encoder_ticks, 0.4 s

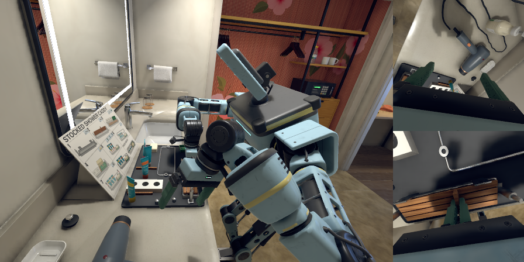R joints 116 15 -91 110 -92 89 99, 394 1 51, 0 0 -100, -6 -100 0, 7. L joints 92 68 -36 124 -99 105 -21, 461 357 207, 41 0 -91, 85 37 38, 110. Torso joints 403. Base. Camera 509 704 567, -17 -90 -41, -99 15 8
3367,2214,1011,3303,1005,3063,3176,7,3099,2825,1641,3465,918,3243,1805,110,403,0,0,2048

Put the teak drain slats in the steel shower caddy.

3357,2214,1002,3303,991,3054,3176,0,3099,2825,1641,3465,918,3243,1805,110,403,0,0,2048
